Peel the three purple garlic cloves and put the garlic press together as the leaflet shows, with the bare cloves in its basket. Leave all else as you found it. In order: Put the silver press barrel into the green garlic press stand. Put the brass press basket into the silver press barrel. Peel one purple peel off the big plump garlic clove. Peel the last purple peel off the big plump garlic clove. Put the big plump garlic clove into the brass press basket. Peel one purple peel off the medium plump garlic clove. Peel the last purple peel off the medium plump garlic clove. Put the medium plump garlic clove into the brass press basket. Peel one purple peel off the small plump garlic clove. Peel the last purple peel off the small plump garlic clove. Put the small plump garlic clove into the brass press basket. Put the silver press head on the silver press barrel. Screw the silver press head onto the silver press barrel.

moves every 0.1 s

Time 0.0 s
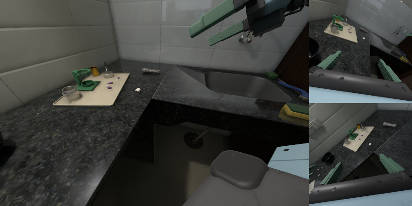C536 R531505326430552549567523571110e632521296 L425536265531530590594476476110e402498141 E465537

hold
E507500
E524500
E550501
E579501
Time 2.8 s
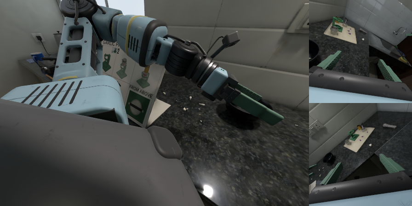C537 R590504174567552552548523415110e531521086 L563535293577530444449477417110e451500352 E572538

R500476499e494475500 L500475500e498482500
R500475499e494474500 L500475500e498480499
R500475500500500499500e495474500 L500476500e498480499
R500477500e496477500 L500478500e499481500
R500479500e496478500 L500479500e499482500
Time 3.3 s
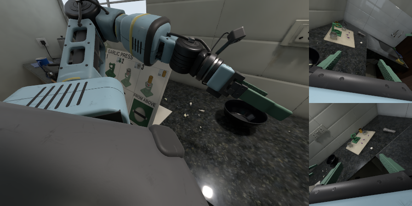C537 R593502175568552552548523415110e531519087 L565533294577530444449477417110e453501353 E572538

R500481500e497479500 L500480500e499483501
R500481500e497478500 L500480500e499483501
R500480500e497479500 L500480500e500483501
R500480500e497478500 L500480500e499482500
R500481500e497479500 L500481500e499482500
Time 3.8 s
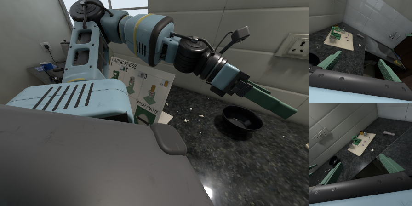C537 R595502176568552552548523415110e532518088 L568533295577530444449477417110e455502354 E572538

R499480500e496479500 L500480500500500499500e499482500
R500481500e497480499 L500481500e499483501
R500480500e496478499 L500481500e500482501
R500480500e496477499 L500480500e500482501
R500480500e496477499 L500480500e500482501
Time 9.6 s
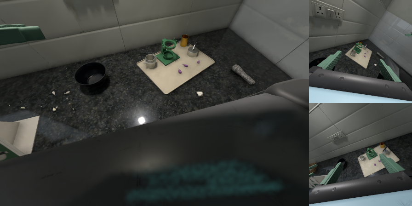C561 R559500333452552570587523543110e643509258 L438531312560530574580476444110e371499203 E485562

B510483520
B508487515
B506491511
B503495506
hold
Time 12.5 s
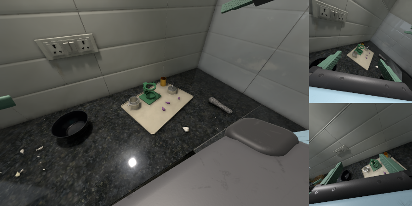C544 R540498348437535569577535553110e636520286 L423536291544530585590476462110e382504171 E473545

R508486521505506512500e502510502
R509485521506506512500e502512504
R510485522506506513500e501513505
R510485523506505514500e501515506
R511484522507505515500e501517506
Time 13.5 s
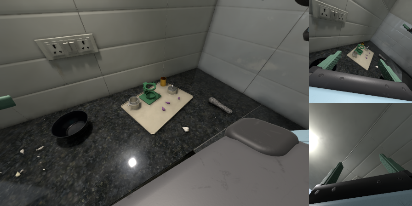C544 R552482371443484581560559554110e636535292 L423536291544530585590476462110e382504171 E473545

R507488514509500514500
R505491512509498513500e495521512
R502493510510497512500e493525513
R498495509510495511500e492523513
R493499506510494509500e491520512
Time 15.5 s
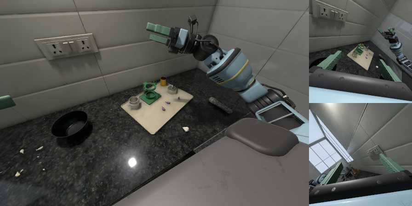C544 R495525366402483512504544589110e605569318 L424536291544530585590476462110e382504171 E473545

R462552492497493479500e478504510
R465554493497495478500e478504510
R469552494497497478500e479503510
R473551496497499478500e479502509
R477548498497501479500e479501508
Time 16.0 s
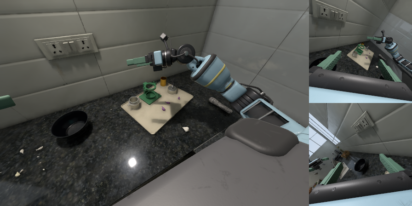C544 R478553363403523506516546587110e593571324 L424536291544530585590476462110e382504171 E473545

R480546500498503479500e479500507
R484545502499504479500e479500507
R487539503500506481500e480499506
R490536505500507482500e481499505
R492531507501508483500e481498505
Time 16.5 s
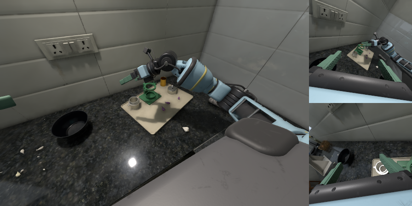C544 R470575365419556515541537584110e582571327 L423536292544530585590476462110e382504171 E473545

R494528507502508484500e482498505
R496524508503509486500e483498504
R498519509503509487500e484498503
R499516509503509488500
R499514508504509490500
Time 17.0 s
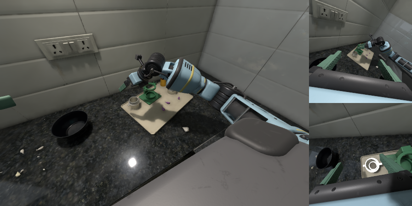C544 R469587369439573530561520577110e572570329 L423536291544530585590476462110e382504171 E473545

R500511508505509491500
R501507508504508493500
R501505508504508494500
R501505507504507494500
R500503506504506495500
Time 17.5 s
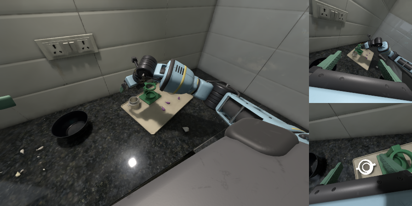C544 R469590374454577544573506568110e567569330 L423536291544530585590476462110e382504171 E473545

R500501505503505497500
R501501503503504498500
R501500503502503498500
R500500502501502498500
R500500501501501499500
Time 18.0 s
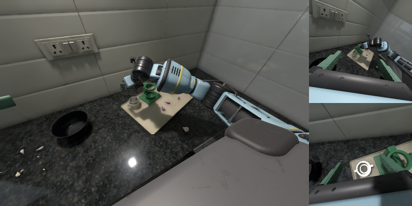C544 R470591375459577550577500563110e564568330 L423536291544530585590476462110e382504171 E473545

hold
hold
R500507500500500500483
R500514500499500500470
R500516500
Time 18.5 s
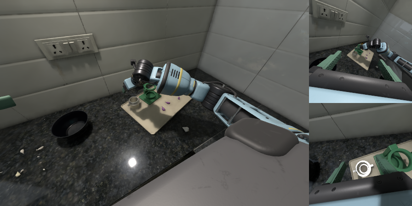C544 R470594375460577549578500563082e564569330 L423536291544530585590476462110e382504171 E473545

R500512500
R500508499
R500503500
hold
hold
R501512496
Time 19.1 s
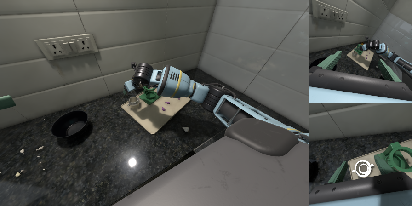C544 R470597375459577549578500563080e564571329 L423536291544530585590476462110e382504171 E473545

R501524493
R501531494
R501530497
R501525499
R500517500
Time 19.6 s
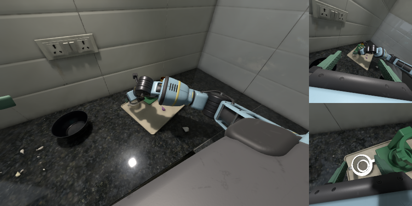C544 R470611373460577550578500563080e566578326 L423536291544530585590476462110e382504171 E473545

R499509499
hold
hold
R500500500500500500460
R500500500500500500460
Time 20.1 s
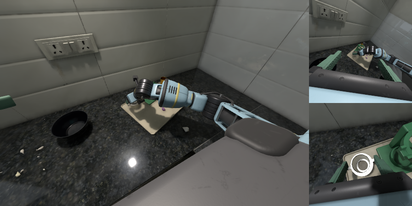C544 R470614373460577550578500563070e566579326 L423536291544530585590476462110e382504171 E473545

R500500500500500500460
R500500500500500500460
R500500500500500500490
R500500500500500500490
R500500500500500500490
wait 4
R501487501
R502472501
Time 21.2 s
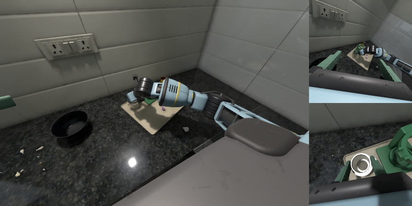C544 R470610373460577550578500563056e566578326 L423536291544530585590476462110e382504171 E473545

R503457502500499500500
R506451502
R507449503500499500500
R508456503500498500500
R508471503
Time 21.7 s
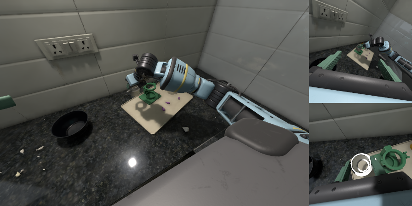C544 R474586374458577548576500565056e567568330 L423536291544530585590476462110e382504171 E473545

R509486504
R512496506
R515499507
R511500504
hold
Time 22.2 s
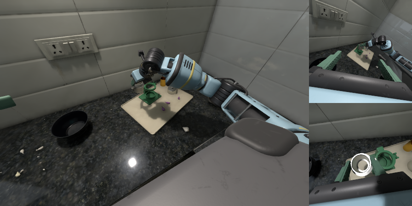C544 R479584377458577548576501565056e572566330 L423536291544530585590476462110e381504171 E473545

hold
hold
hold
R510500510
R520500521501501500500
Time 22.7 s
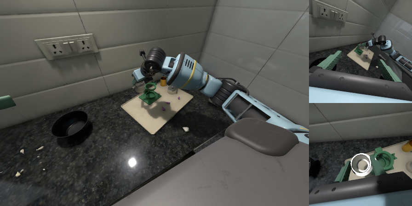C544 R482584380458577548576500565056e573566330 L423536291544530585590476462110e382504171 E473545

R530500531500502500500
R532501533500502500500e519493499
R527503528
R518506518501501500500
R509509508
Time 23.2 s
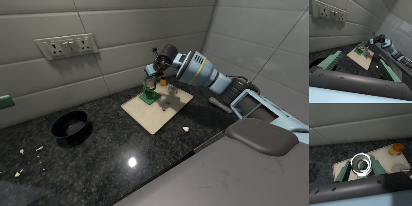C544 R495586393459577550578500563056e581564329 L424536291544530585590476462110e382504171 E473545

R503512503
R500515500
R499517500
R500517500
R500516499
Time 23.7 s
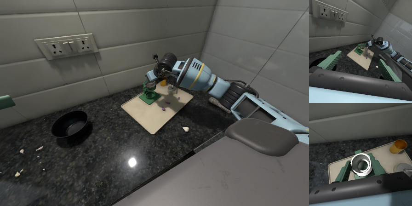C544 R495594393460577550578500563056e582567328 L424536291544530585590476462110e382504171 E473545

R500513499
R500510499
R500505500
R500503500
hold
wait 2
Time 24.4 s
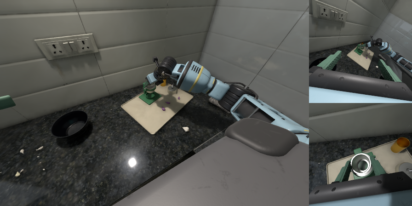C544 R495597393459576550578500563056e582569328 L423536291544530585590476462110e382504171 E473545

hold
R500502500500500500505
R500501500
R500500500500500500518
R501497499
R504487496
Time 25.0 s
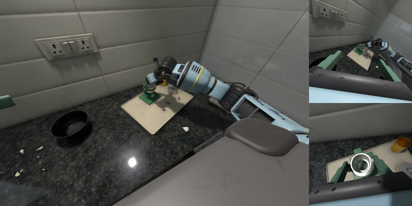C544 R495597393459576550578500563074e583569327 L424536291544530585590476462110e382504171 E473545

R508477494500501499500
R515477504498504499494
R524488524496509498500
R528497537496512498500
R525500537496511498500
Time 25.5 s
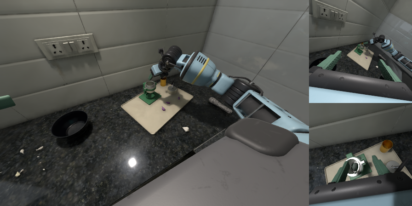C544 R505589401467579551584501554068e583564329 L423536291544530585590476462110e382504171 E473545

R520500529497509498500
R513500518498506499500
R511502516499506499497
R515506522498508498497
R520514529497510498500
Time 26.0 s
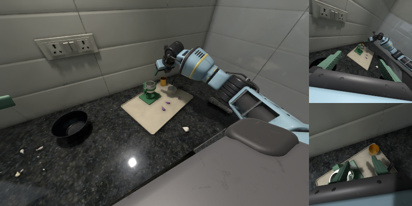C544 R513590413476583551591501541065e578561331 L424536291544530585590476462110e382504171 E473545

R523524534496513498500
R521528531496513498500
R516525524497510498500
R510517514498507498500
R504507505
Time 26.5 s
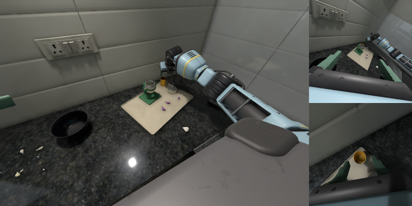C544 R523603427489587548597500523065e565559332 L424536291544530585590476462110e382504171 E473545

R501501501
hold
hold
hold
B501500500
B508500500
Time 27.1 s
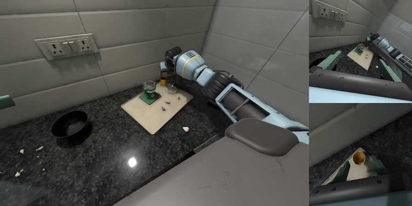C544 R523603427489587548598500522065e564559332 L424536291544530585590476462110e382504171 E473545

B517500500
B519500500
B512500500
hold
hold
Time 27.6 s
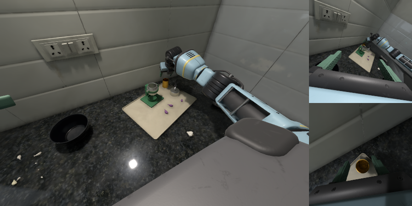C544 R523604427489587548598500522065e565559331 L424536291544530585589476462110e382504170 E473545

hold
hold
hold
hold
hold
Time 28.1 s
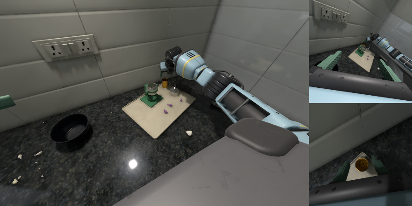C544 R523603427489587548598500522065e564559332 L424536291544530585590476462110e382504171 E473545

hold
hold
R499511499
R499520497
R500521497
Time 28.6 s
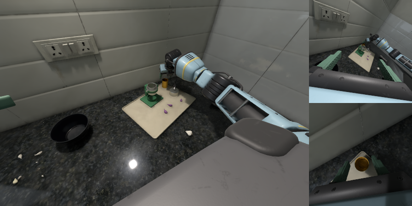C544 R523607426489587548598500522065e564561332 L424536291544530585590476462110e382504171 E473545

R501515499
R501509500
hold
hold
R500500500500500500496
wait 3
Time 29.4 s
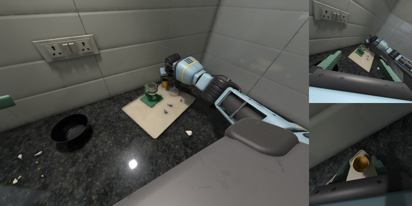C544 R523611426489587549598500522065e564563331 L424536291544530585590476462110e382504171 E473545

hold
hold
R499500500500500500496
hold
R500500500500500500496
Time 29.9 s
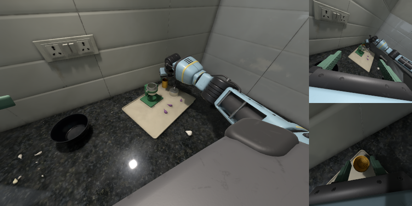C544 R523611426489587548598500522053e564563331 L424536291544530585590476462110e382504171 E473545

hold
R500500500500500500496
R500500500
R500500500500500500496
hold
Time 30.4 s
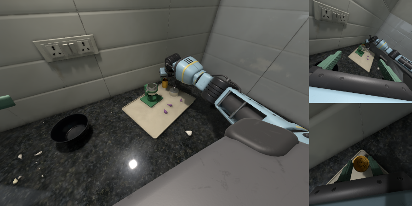C544 R523611426489587548598500522047e564563331 L424536291544530585590476462110e382504171 E473545

R500500500500500500496
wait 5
R500487498500499500500
R500473496500498500500
R499458492500496500500
R498451487500493500500
R498447485500492500500
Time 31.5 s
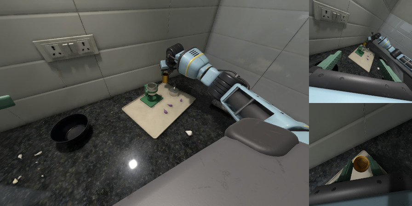C544 R522595423486587548596500528047e571558332 L424536291544530585590476462110e382504171 E473545

R498449484500493500500
R497457480499493500500
R496468476499493500500
R497482480500495500500
R498494484500497500500
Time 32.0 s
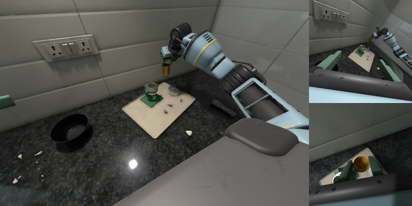C544 R521575413481586546592500539047e579552332 L424536291544530585590476462110e382504171 E473545

R497503479499497500500
R496506471499496500500
R496509468500495500500
R497509472500496501500
R498507484499497501500
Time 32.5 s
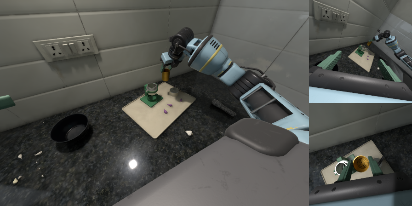C544 R519578399477586545589500546047e588557329 L423536291544530585590476462110e382504171 E473545

R499503495499499500500
hold
hold
R487499495
R473499488
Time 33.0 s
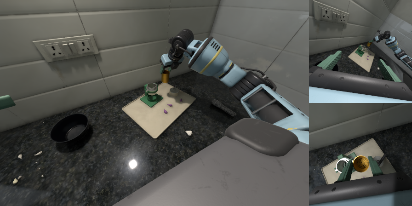C544 R517579397477587544589500546047e588557329 L423536291544530585590476462110e381504171 E473545

R461500483
R457500481
R465503484
R478505489
R489509494
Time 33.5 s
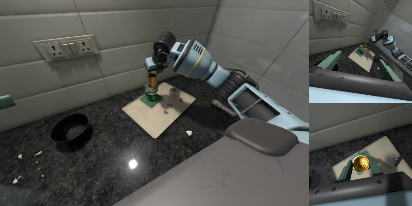C544 R499580388477587544589500546047e576559331 L424536291544530585590476462110e382504171 E473545

R496513498
R500519500
R500523500
R500523500
R500520500
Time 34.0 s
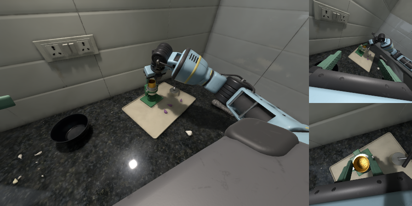C544 R498590388477587544589500546047e577563330 L424536291544530585590476462110e382504171 E473545

R500516500
R500511500
R500506500
hold
hold
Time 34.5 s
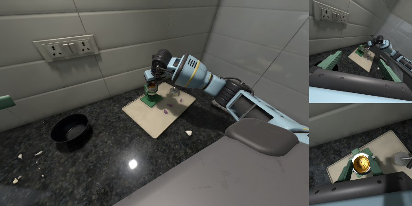C544 R498594388477586545589500546047e577565330 L423536291544530585590476462110e382504171 E473545

hold
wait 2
R500502500499500500510
hold
R501499499499500500514
R503495497
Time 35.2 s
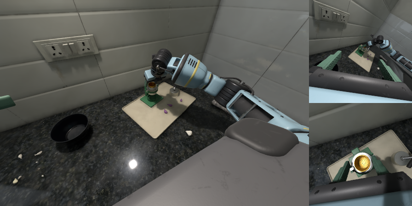C544 R498594388477587544589500546065e577565330 L424536291544530585590476462110e382504171 E473545

R506488491501500500496
R510482484
R516483475502501501496
R523491467503501502500
R525499466503502502496
